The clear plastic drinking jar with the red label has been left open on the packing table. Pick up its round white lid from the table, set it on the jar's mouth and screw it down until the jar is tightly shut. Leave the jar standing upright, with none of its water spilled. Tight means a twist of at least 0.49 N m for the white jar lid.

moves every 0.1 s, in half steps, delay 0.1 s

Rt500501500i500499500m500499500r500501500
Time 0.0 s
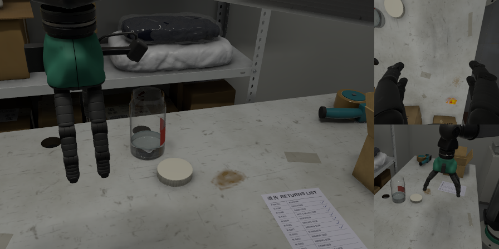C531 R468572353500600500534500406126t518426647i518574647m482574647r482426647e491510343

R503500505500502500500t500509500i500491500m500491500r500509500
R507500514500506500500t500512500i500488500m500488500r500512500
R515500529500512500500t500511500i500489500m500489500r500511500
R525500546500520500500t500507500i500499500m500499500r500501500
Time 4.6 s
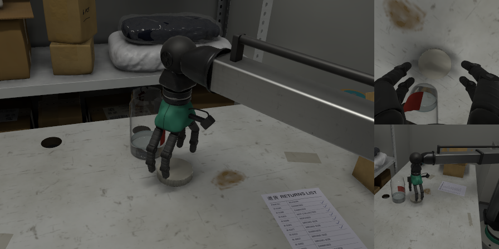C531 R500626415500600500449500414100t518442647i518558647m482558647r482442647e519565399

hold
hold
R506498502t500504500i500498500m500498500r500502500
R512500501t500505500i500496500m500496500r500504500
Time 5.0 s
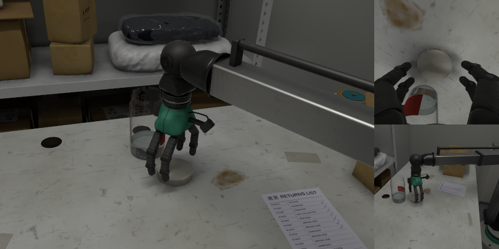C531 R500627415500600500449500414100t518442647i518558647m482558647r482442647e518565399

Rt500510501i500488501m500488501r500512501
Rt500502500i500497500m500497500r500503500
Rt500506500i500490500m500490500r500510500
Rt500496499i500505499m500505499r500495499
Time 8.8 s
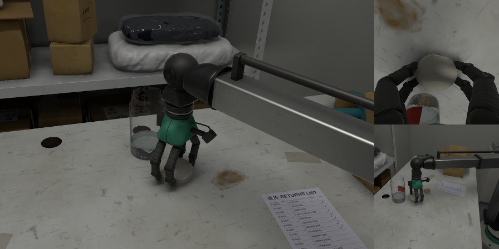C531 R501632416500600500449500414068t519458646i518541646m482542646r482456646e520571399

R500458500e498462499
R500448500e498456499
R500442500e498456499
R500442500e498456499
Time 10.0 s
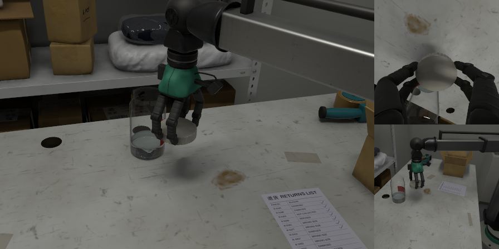C531 R501602416500600500449500414068t519458646i518541646m482542646r482456646e520541399

R500444500e500458500
R500444500e498456499
R499450502e498458499
R499460502e500460500
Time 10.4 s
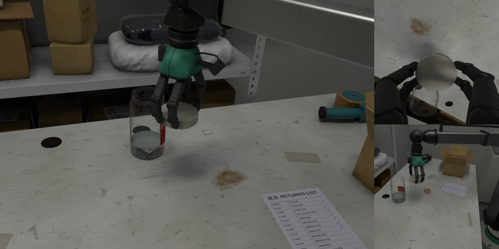C531 R501592416500600500449500414068t519458646i518541646m482542646r482456646e520531399

R500476500e501476498
hold
hold
hold
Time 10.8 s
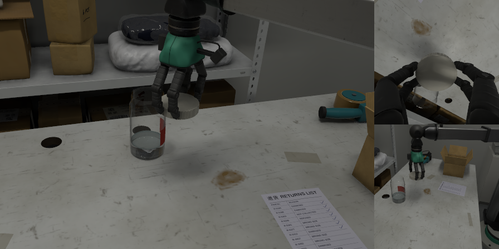C531 R501589416500600500449500414068t519458646i518541646m482542646r482456646e520528399

hold
R468500543500460500500
R433500586500418500500
R418502604500404500500
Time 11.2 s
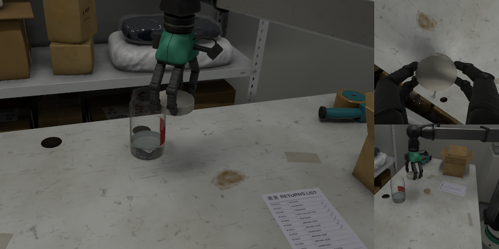C531 R494589425500600500477500403068t519458646i518541646m482542646r482456646e513528408

R425500594500410500500
R456498556502444501500i501457487m501458488r501544487
R485500519i501457487m501458488r501544487
Ri501457487m501458488r501544487
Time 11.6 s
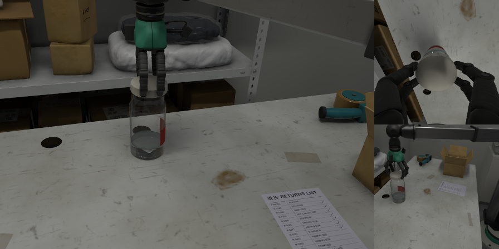C531 R484589438500600500520500402068t519458646i518541646m482542646r482456646e502528421

Ri501457487m501458488r501544487
R500500500500500500500i501457487m501457488r501544487
R498498499i501457487m501457488r501544487
R496500499i501457487m501458488r501544487
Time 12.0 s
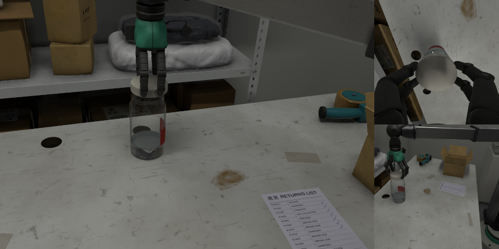C531 R484589438500600500520500402068t519458646i518541646m482542646r482456646e502528421

Ri501457487m501458488r501544487
R498500499i501457487m501458488r501544487
Ri501457487m501457488r501544487
Ri502457487m502457488r502544487
Ri502457487m502457488r502544487
Ri502457487m502458488r502544487
R500502500i502457487m502458488r502544487
R500504500t499528494i502457487m502457488r502544487
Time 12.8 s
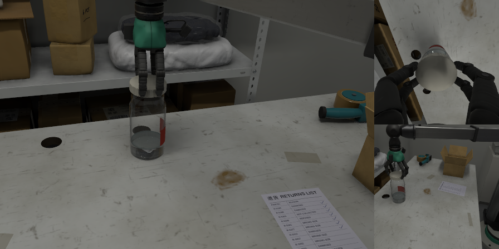C531 R483589438500600500520500402068t519458646i518541646m482542646r482456646e501527421

R500506500i502457487m502457488r502544487
R500506500i502457487m502457488r502544487
R500506500i502457487m502457488r502544487
R500508500i502457487m502457488r502544487
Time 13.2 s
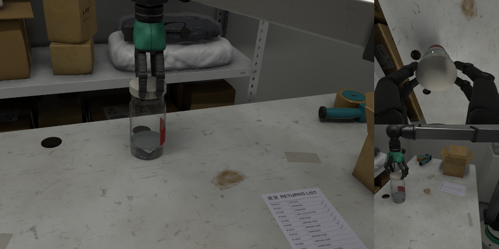C531 R483590438500600500520500402068t519458646i518541646m482542646r482456646e501529421

R500508500i502457487m502457488r502544487
R500508500i502457487m502457488r502544487
R500510500i502457487m502457488r502544487
R500510500i502457487m502457488r502544487
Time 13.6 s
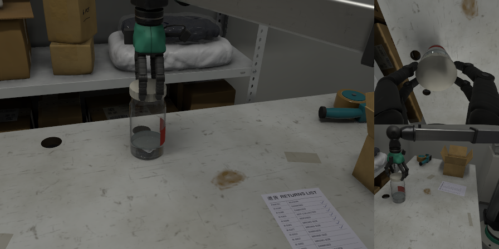C531 R483592438500600500520500402068t519458646i518541646m482542646r482456646e501531421

R500510500i502457487m502457488r502544487
R500510500i502457487m502457488r502544487
R500510500i502457487m502457488r502544487
R500508500i502457487m502457488r502544487
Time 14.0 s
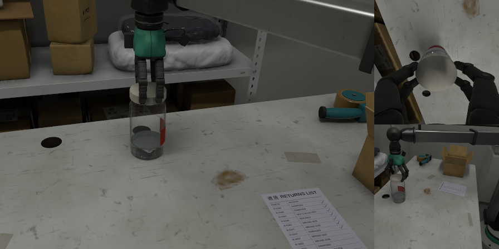C531 R483594438500600500520500402068t519458646i518541646m482542646r482456646e501533421

R500508500i502457487m502457488r502544487
R500508500i502457487m502457488r502544487
R500500500i502457487m502458488r502544487
hold
